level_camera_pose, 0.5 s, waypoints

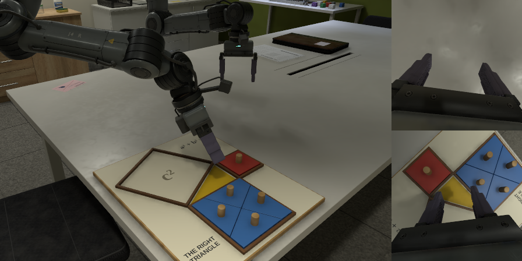R 48 405 640, 45 88 -13, 9 -19 -98, 54. L 146 375 1068, 1 99 -17, -99 4 15, 94. Base. Camera 497, 0 48 88, 100 -1 0
R512601410545588487509481402054 L536594517501599483401504515094 B500500500

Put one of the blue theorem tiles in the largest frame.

R527601395550580467457490410040 L537594517
